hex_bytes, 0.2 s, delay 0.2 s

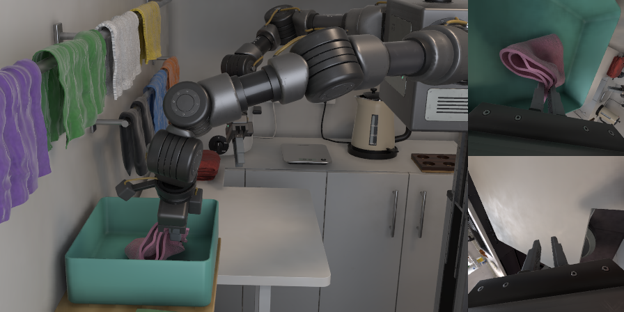R 25 550 1706, 10 82 -56, -15 57 81, 22. L -99 480 1070, -5 85 52, 6 -51 86, 9. Base. Camera 645, 0 30 95, 100 -1 0

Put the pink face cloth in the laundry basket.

800800800800800800CDC7E67A583C7EF7E37D0F60800800800
